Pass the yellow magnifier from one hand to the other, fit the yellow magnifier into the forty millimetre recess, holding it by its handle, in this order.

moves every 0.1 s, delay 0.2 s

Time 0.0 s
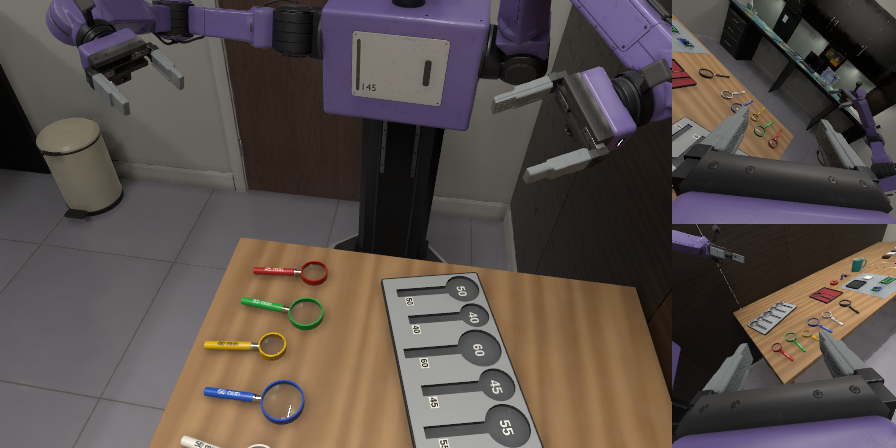C544 R424606434571533438434502425094e402618545 L552593384405525482472459587094e573556468

hold
R501502496 L498502500500500499500
R503507491501499501500 L495504500499501497500
R507515480501498502500 L489509500497502494500e494501502
R510524468502498503500 L482514499496503491500e491502504
R510523469502498503500 L483514499496502491500e497499505
R506514481 L490509499e511494506
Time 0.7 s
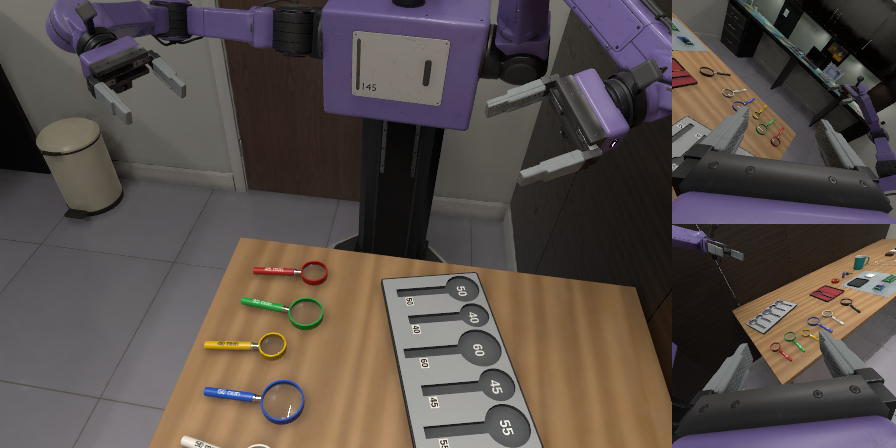C544 R426610430572535440435501424094e402618542 L550595384406529482472462588094e572556468

L498502500499500498500e526489506
Le533488506
R503501498500500501486 L500500502499500499495e530491505
R507514481501499502500 L490508500498502494500e509497504
R511527464503498504477 L480517499496503489487
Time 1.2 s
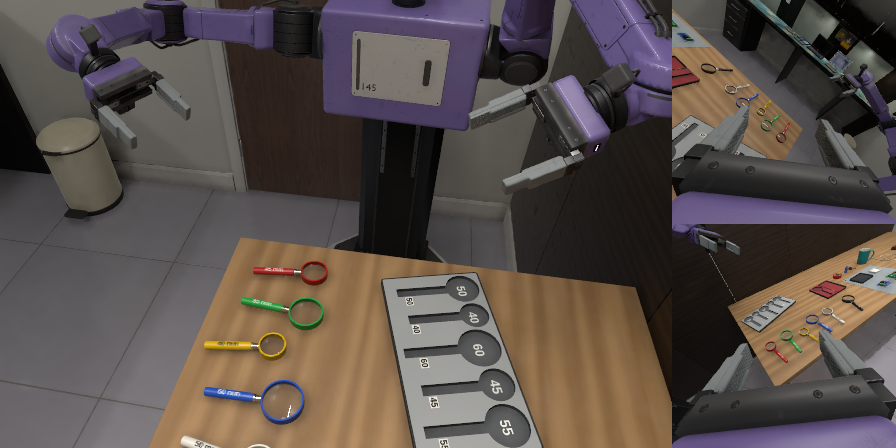C544 R428614423572537441436501423094e401616535 L546598384408535483471467590094e578554471

R514536453504497505500 L473522498494504486500
R514538452503497505486 L473523498494503485490
R516538453503497505500 L475522499494504485500
R517538455503497505487 L476522500494504486490e478506503
R517538455503497505500 L476522499493504486500e484505503
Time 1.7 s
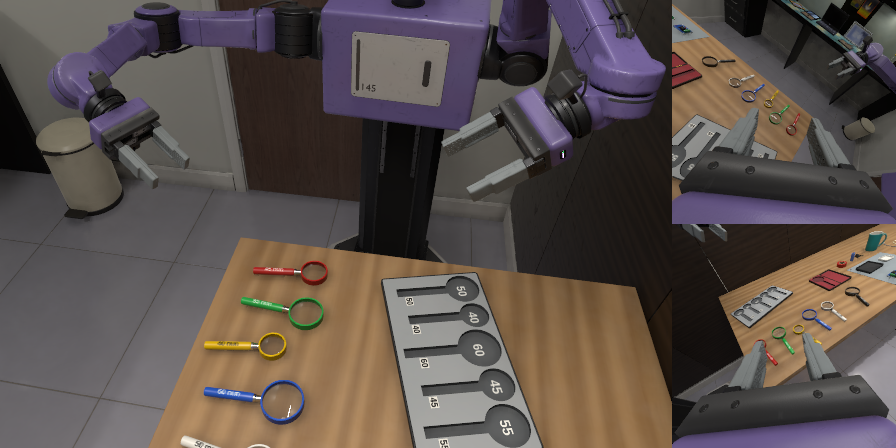C544 R433627406572544446440501420051e401614521 L536606383415550484470479593069e574554472

R515537458503498505500 L478521498494503487500e491502503
R510524472 L485514499496502491500e509496500
R504511488500500502500 Le530490497
Le545489494
Le550492492
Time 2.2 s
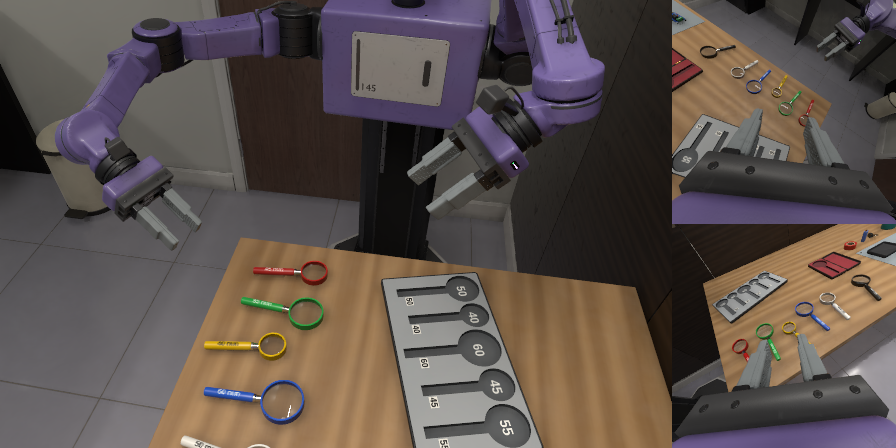C544 R439642389571551452443501418038e406614500 L527615382425564484472492596059e568556472

Le550496490
Le549500489
Le547505487
Le546509486
Le543512486
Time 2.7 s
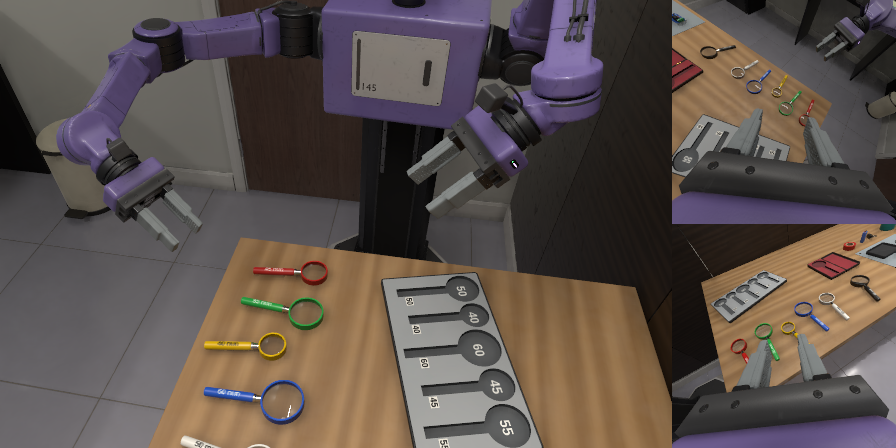C544 R439642389571551451443500418038e407615500 L527615382425564483472493596059e590553469

Le540514485
Le537517484
L500500500e535520484
Le532522484
R502504495 L498502500500500498489e524520484
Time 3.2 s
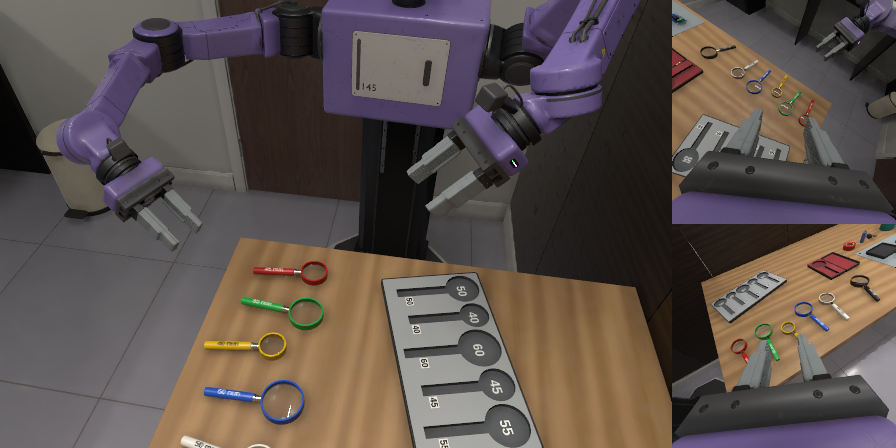C544 R439642389571551451443500418038e407615500 L527614383425564483472493596059e609558462

R507517481502499502500 L490510499498502494500e504511486
R512533468503497504500 L482518498495503489490e482501489
R515543460503496505500 L477523497494504486500
R515547461503497505500 L476524497494504485500
R515545466503498505500 L477523497494504486500
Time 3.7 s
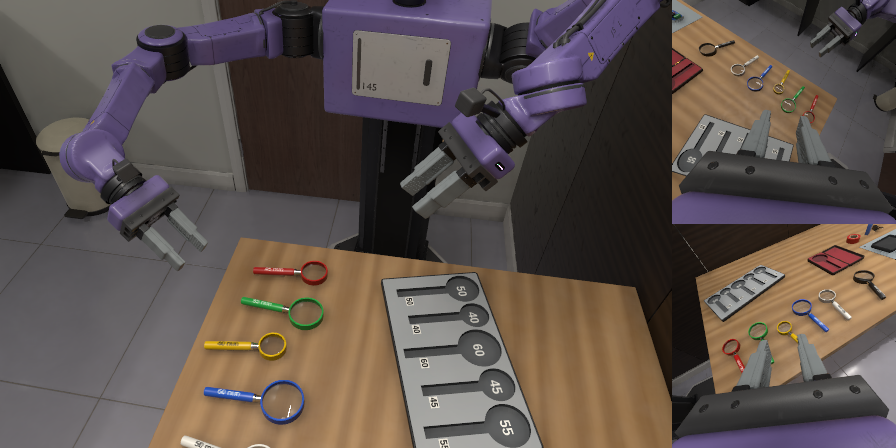C544 R442647383570553453445500417038e410616493 L524617382429568483473497596038e615565455

R514541473502498505500 L479522498494503487500
R511534481502498504500 L482520498494503488500
R507526489 L486516498495502490500
R504516495 L491510499497502494500
R502508498500500501500 L495505499498501497500
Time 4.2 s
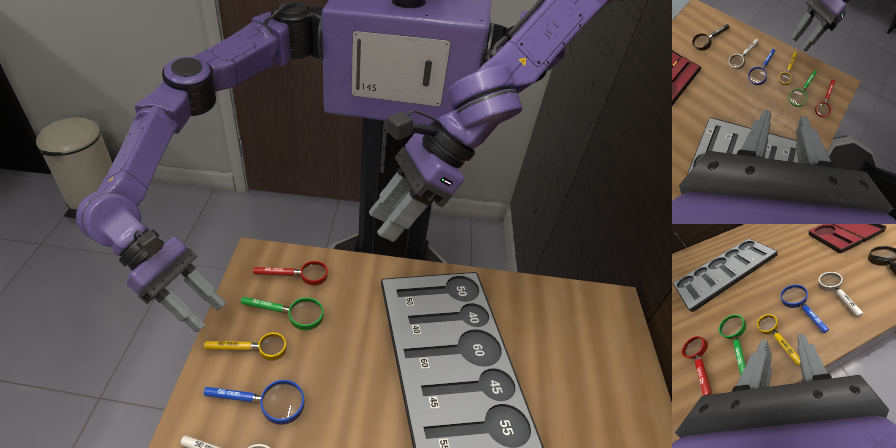C544 R448669368569561460449501414038e426623473 L513629381446581479481512597038e598562453

L499502500
hold
hold
hold
R503508497500501500500
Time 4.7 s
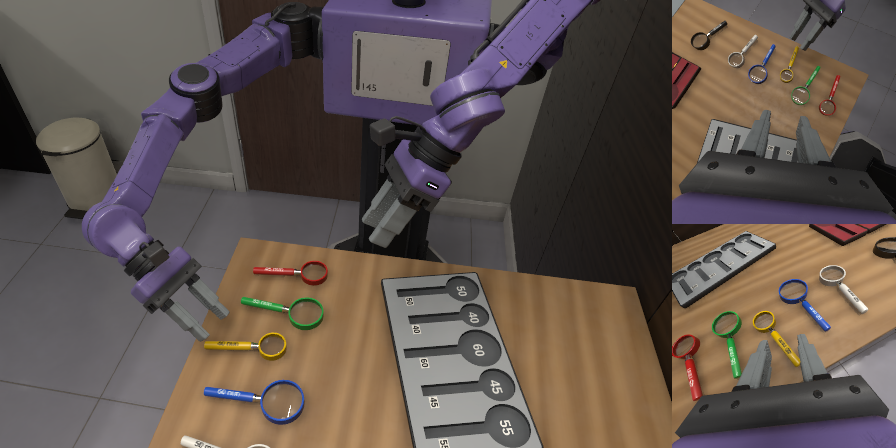C544 R449672368568561460449500414038e429625471 L511631380449583478483515597038e593562453

R506516493500502500497
R507523493
R505523494
R503517497
R501510499
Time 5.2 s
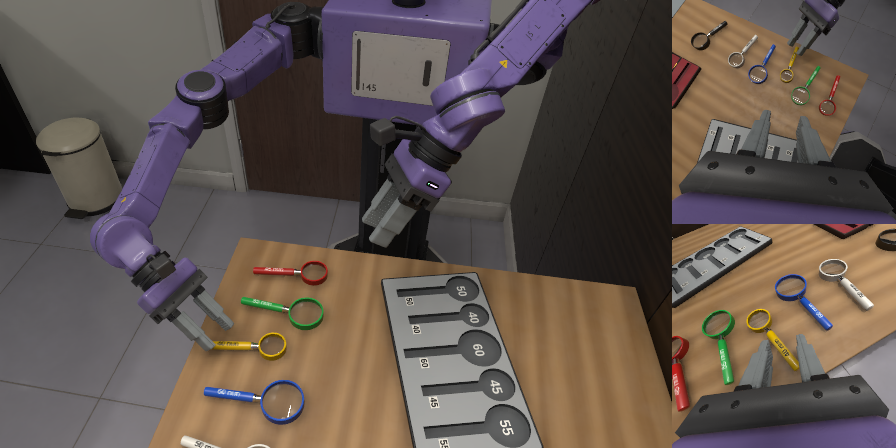C544 R451678366568562459448500415035e432628469 L511631380449583478483515597038e593562453

R500503500499501501500
R500501500
hold
hold
hold
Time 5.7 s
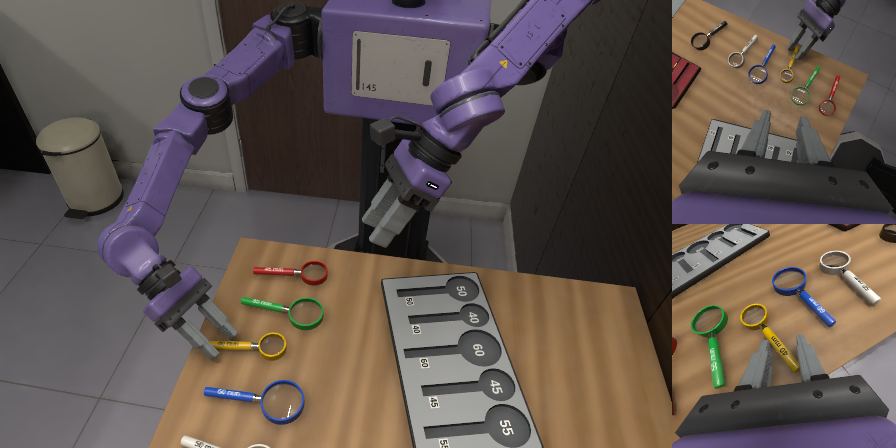C544 R452681365567562458447499415035e434630468 L511631380449583478483515597038e593562453

R498500505500497500500
R497499511500494499493
R497499517500491499500
R498500519501490500494
R501500519501490500500
R502500516500492500500
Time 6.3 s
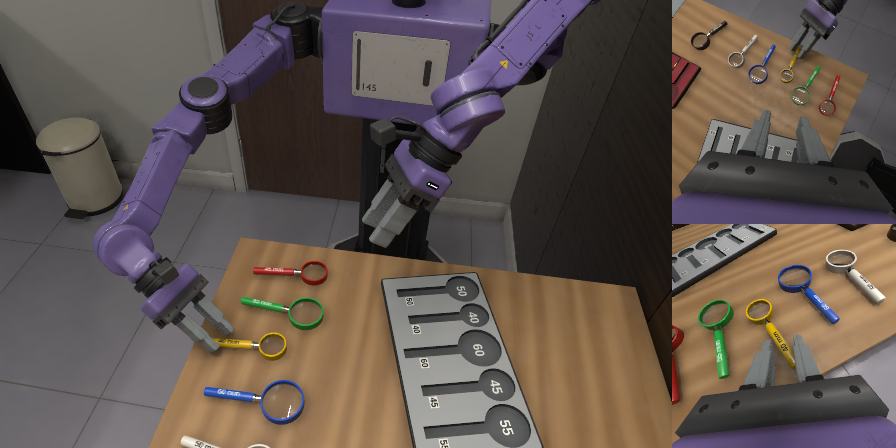C544 R451681368570561462453500412028e433630468 L511631380449583478483515597038e593562453

R502500511500495500500
R501500505500497500500
hold
R500500500500500500477
hold
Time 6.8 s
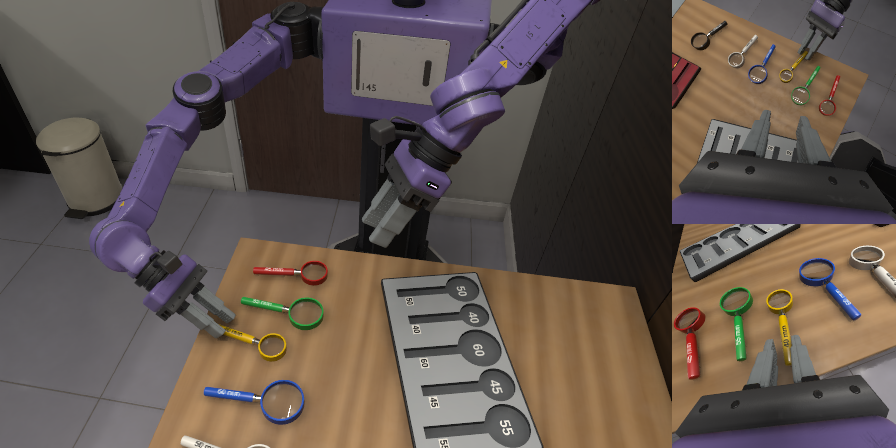C544 R451681374573561470462500407022e431630470 L511631380449583478483515597038e593562453

R500499500500500500500
R500499500
L500500500
R501494500 L499502500500500499500
R501487500 L497504499499500497500
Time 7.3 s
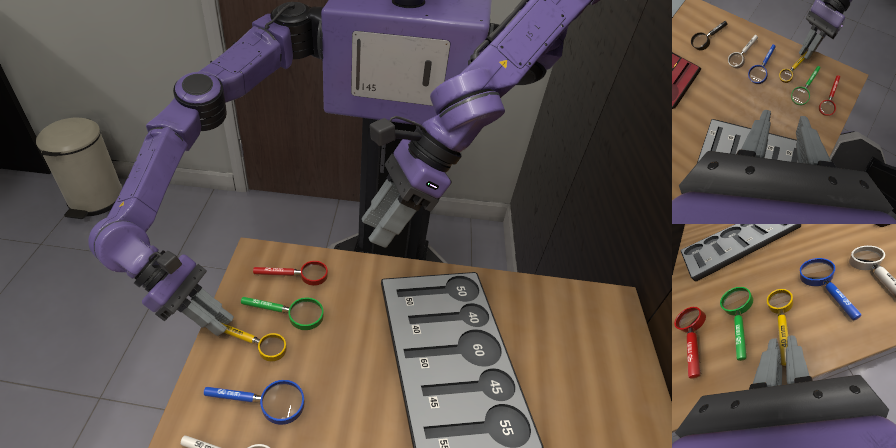C544 R451681374573562471463500407013e431630470 L511631380449583478483515597038e593562453

R505473500498498500500 L494507499498501495500
R510463501496495500500 L492510499497502494500
R519456500494491501500 L491512498497502493500
R528456500492488501500 L491513497497502493500
R540461500491486502500 L491514497497502493500
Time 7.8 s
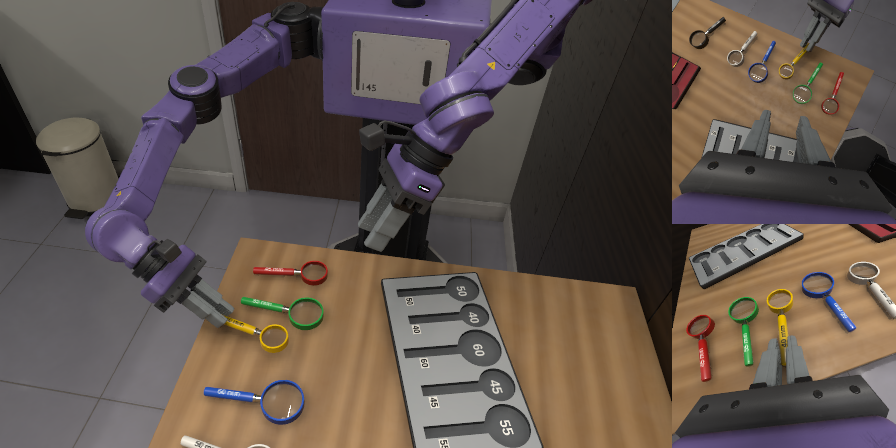C544 R453673374574561471465498406013e428626472 L509633380453585477485518597038e588562453

R546468499491486501500 L491515496496502493500
R551476499490486501500 L491515496496502492500
R553483499490487501500 L492515496496502492500
R553489500491487502500 L493514496497502493500
R548493499492488501500 L494513496497501494500
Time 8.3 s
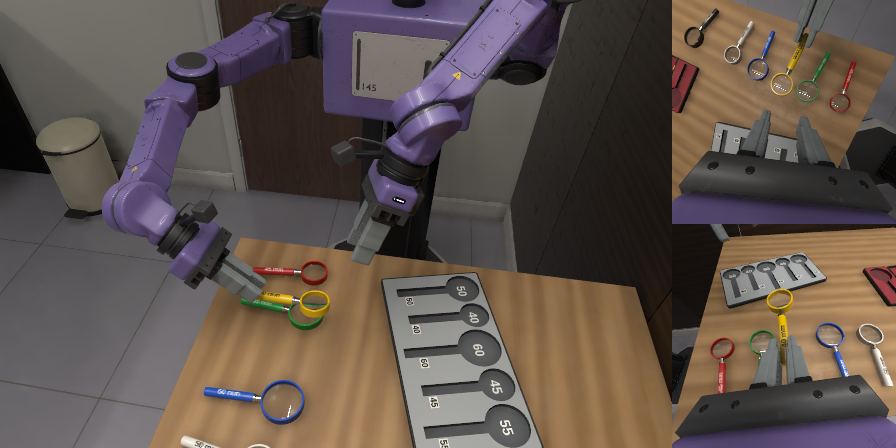C544 R470656374577559478485484402013e430619470 L505640378463589474490524596038e578565452

R539496500493491501500 L496511497498501495500
R529498500495493500500 L498508498498501496500
R517499500497496500500 L499504499
R509499500 L499502500499500498500
L500501499
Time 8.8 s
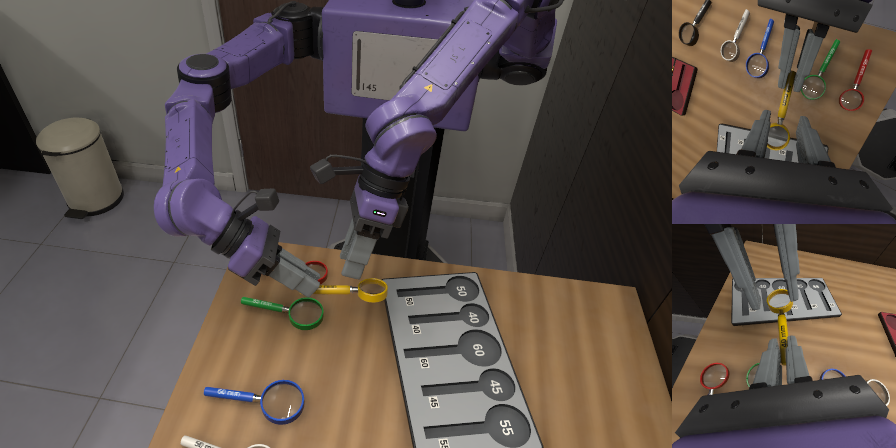C544 R489653374579559484501472404013e436618466 L503645376470591471495529596038e571567452

hold
L500500500
hold
hold
L499503499500501500500
L498507497
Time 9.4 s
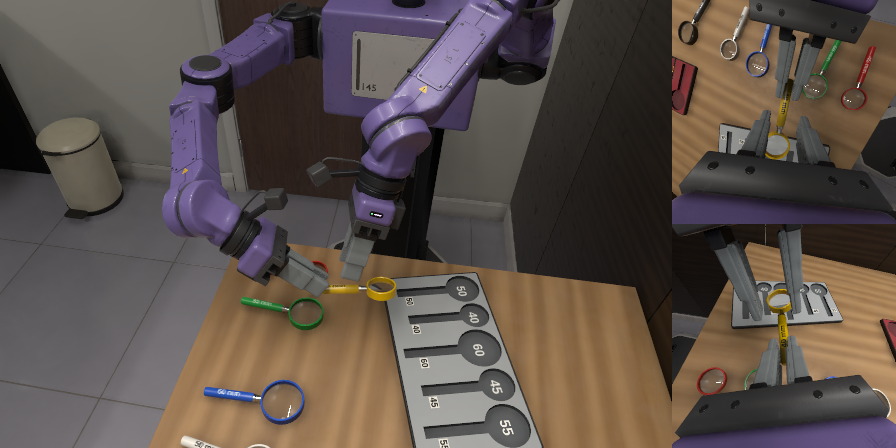C544 R493653374580559485504471404013e437618465 L503646376472591470496530595038e570568452

L497513495500501499500
L496516494499501499500
L496515495
L497511496
L499506498
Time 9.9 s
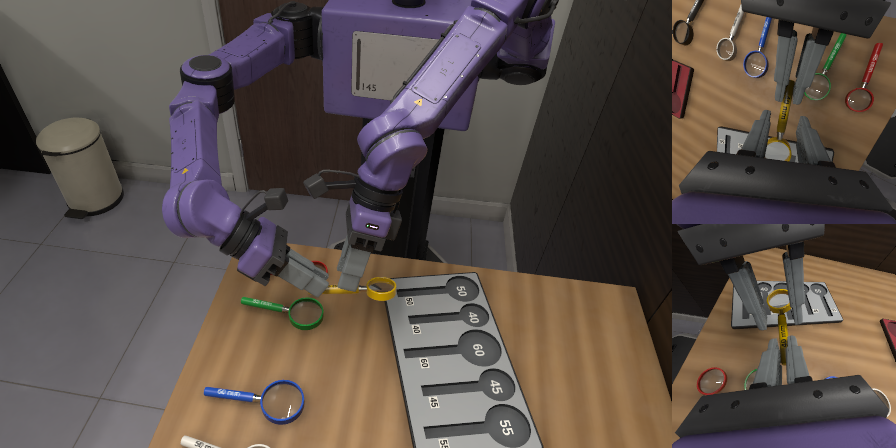C544 R493653374580559485504471404013e437618465 L502650375473592471497530595038e568570450

L500503499
hold
hold
L500500500500500500462
hold
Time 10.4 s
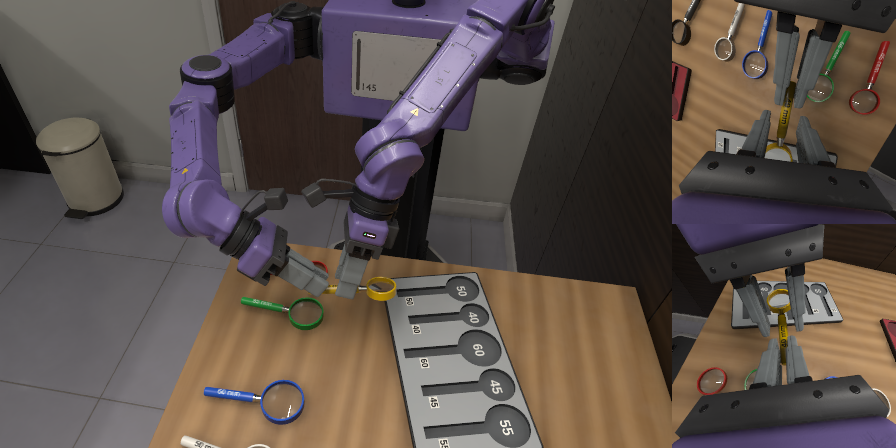C544 R493653374580559485504471404013e437618465 L501654373473591470498530595038e567572449

hold
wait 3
R500500500499500500517
hold
hold
hold
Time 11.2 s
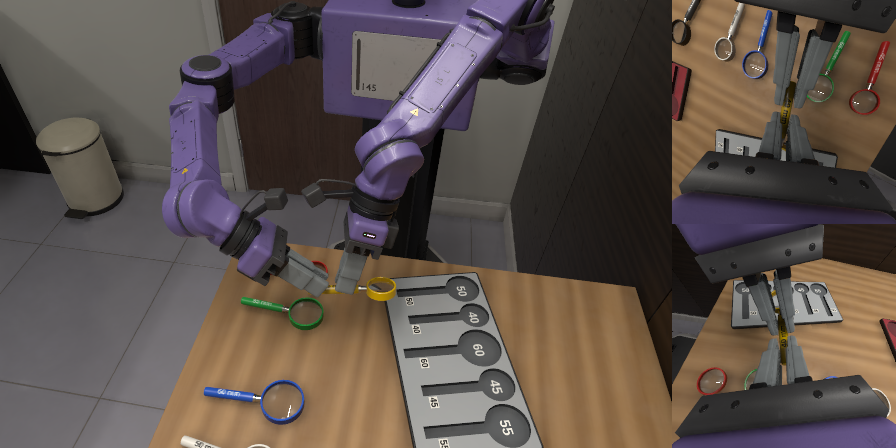C544 R493653374580559485504471404013e437618465 L501654373473591470498530595013e567572449

R498498501500500500505 L503499500e505500498
R492494502 L508500501
R482489504500500500513 L517500502501500500500
R469484507 L528501504503500500500
R459482509 L540502505506499500500
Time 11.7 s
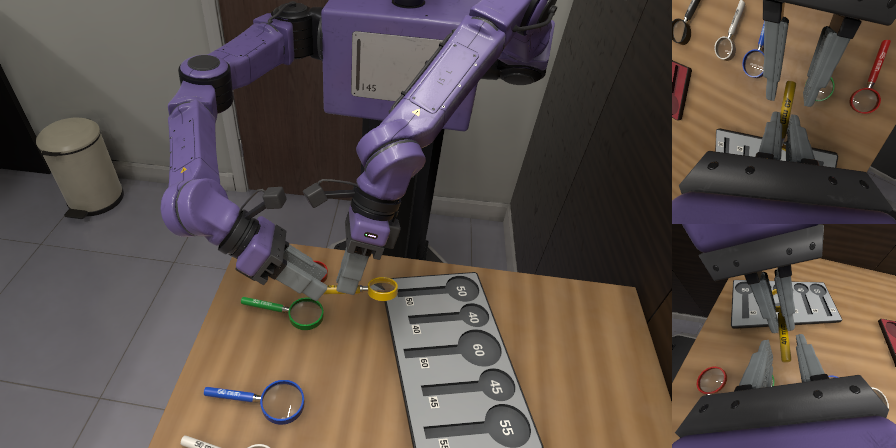C544 R492652374580559485504470405035e436618466 L502654373473591470498530595013e568572449

R455483510 L549505507509498501500
R460488510 L553509508511497501500
R469493508e492492505 L555513508512497501500
R480496505e496493502 L552519507513497501500
R488498503e498496500 L549526507512497501500
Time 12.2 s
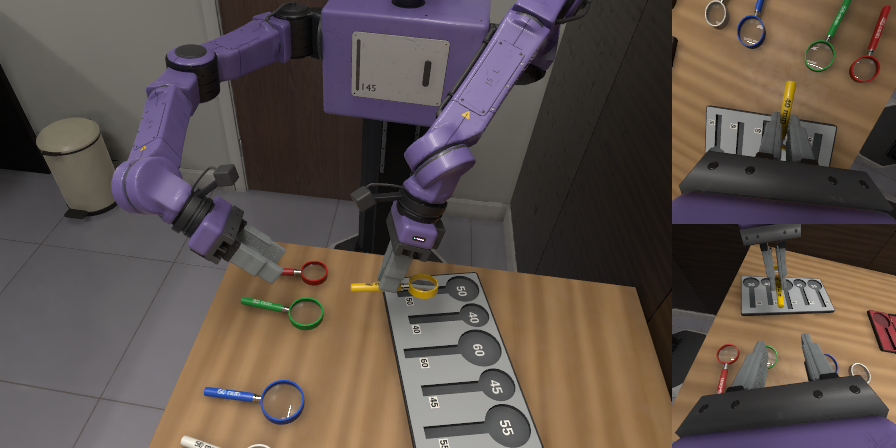C544 R475645378580558484503470405048e430615470 L520655376472594478495521598013e582568448

L541532506511498501500
R498500501 L531536505510498500500e520518484
L519534503507499500500
L509527502
R500500500 L504518501
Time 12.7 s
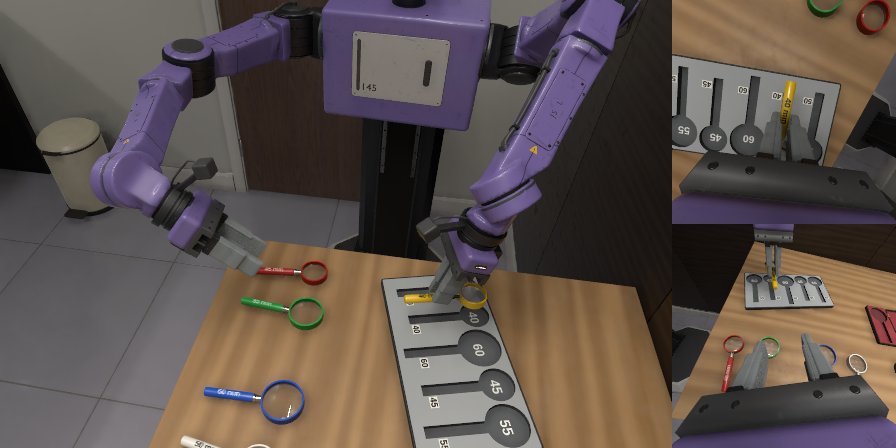C544 R469644379580559485504470405048e428613472 L539666379471595493492505600013e596572443

L501510501
hold
L500502500
hold
hold
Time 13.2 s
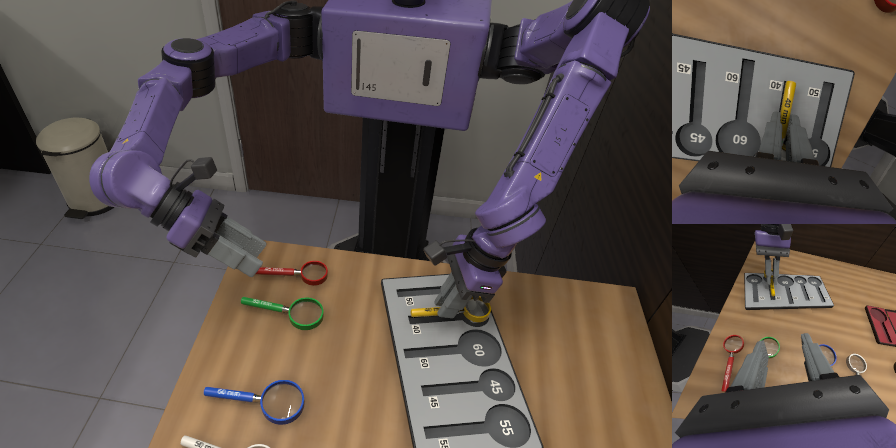C544 R469644379580559485504470405048e428613471 L543676380471596497491500600013e597576440

hold
L500501500
L500504500501499500500
L500507500
L500508500
L500508500
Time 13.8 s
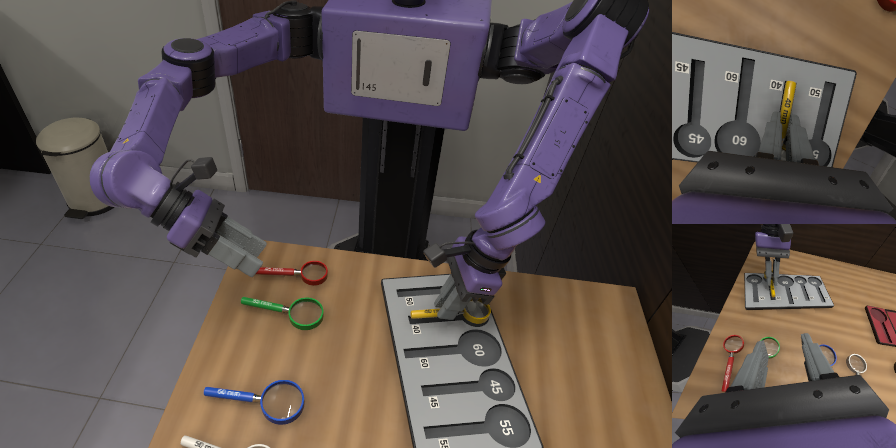C544 R469644379580559485504470405048e428613471 L543677380471596498490500600013e597577439

L500506501
L500504501
L500502500
hold
hold
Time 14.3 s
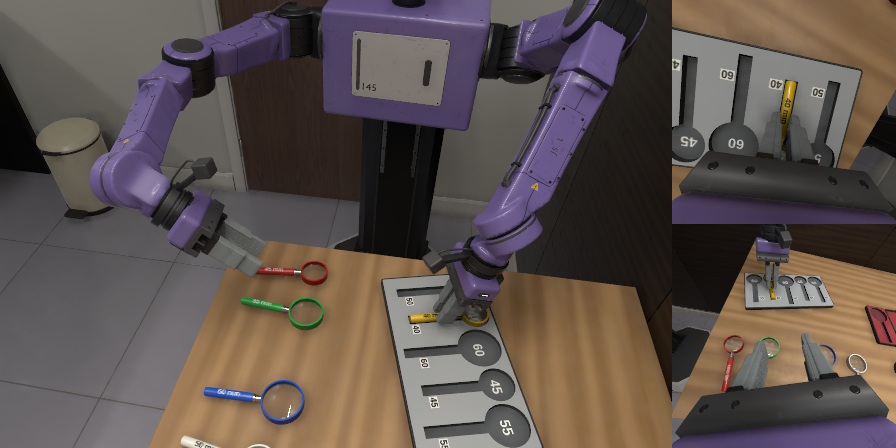C544 R469644379580559485504470405048e428613471 L543680380471596498490499599013e596578438

hold
L500500500500500500511
hold
L500499500
L500494501
L501486501
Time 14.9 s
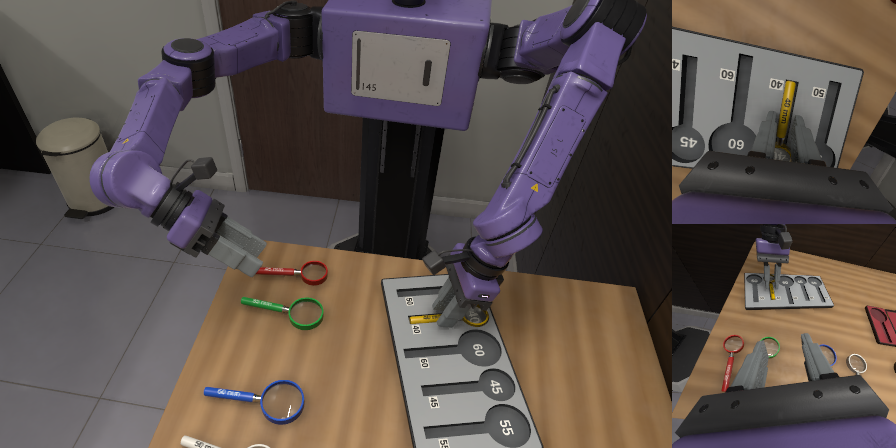C544 R469644379580559485504470405048e428613471 L543680379471596498490499599024e596579438

L501474501
L502463500500500499513
L502456500e508482515
L503454500500500500509e509483516
L504458501e509486514
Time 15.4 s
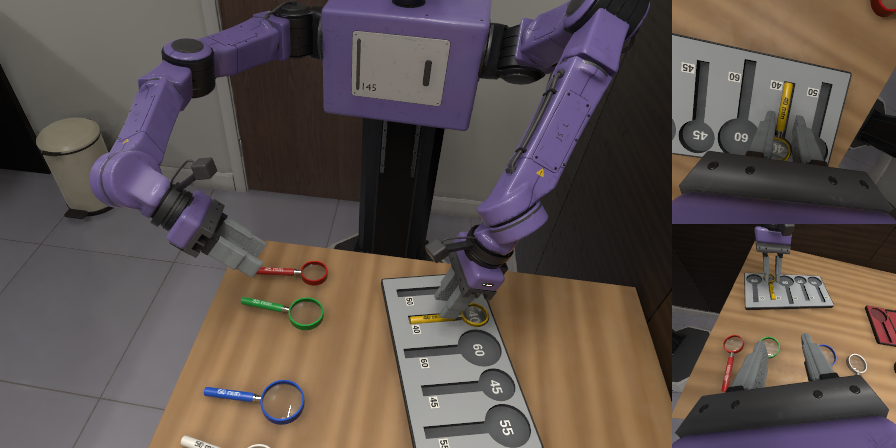C544 R469644379580559485504470405048e428613471 L543672380471596498490499599037e597574441

L504465500e506488512
L502477500e503493507
L500487500e501496504
L500495500e500499501
L500498500500500500503
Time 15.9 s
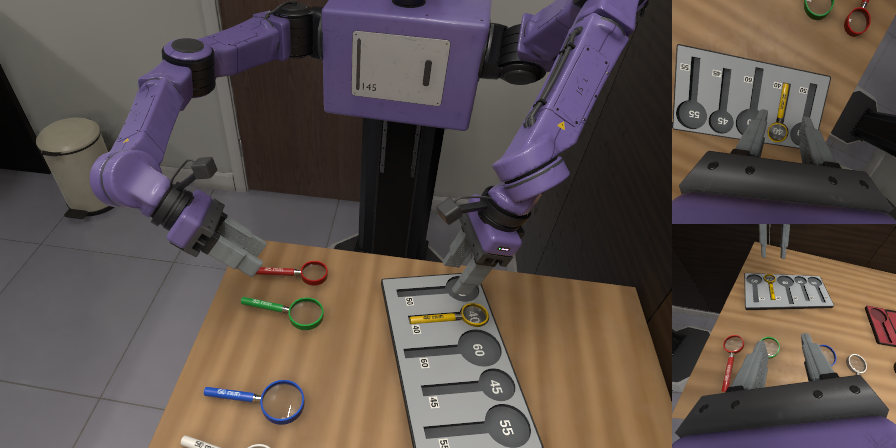C544 R469644379580559485504470405048e428613471 L545654380471596497490500599046e600568447

hold
hold
hold
hold
hold
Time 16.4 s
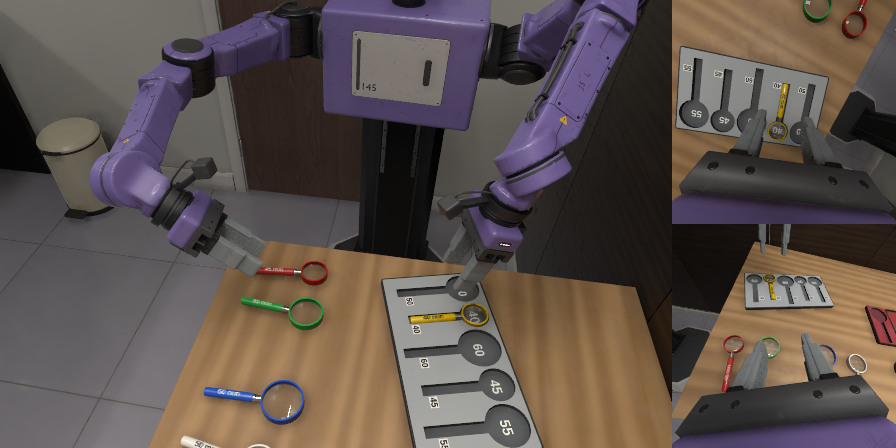C544 R469644379580559485504470405048e428613471 L545653380471596497490500599049e600568448

hold
hold
hold
hold
hold
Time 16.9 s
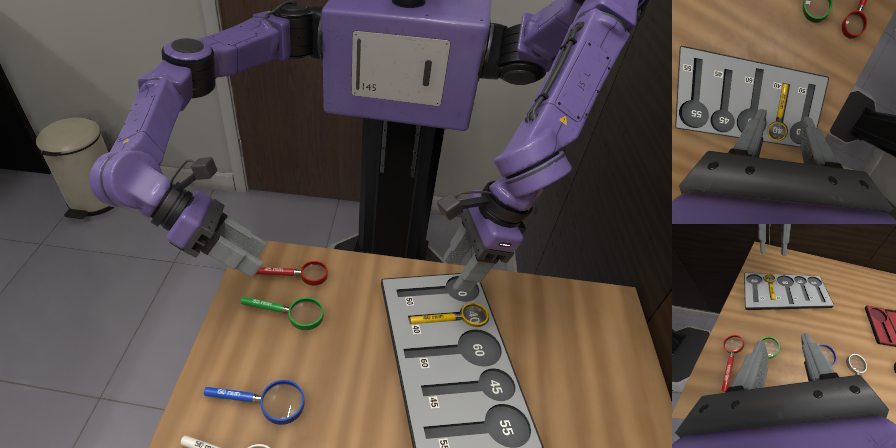C544 R469644379580559485504470405048e428613471 L545653380471596497490500599049e600568448

done
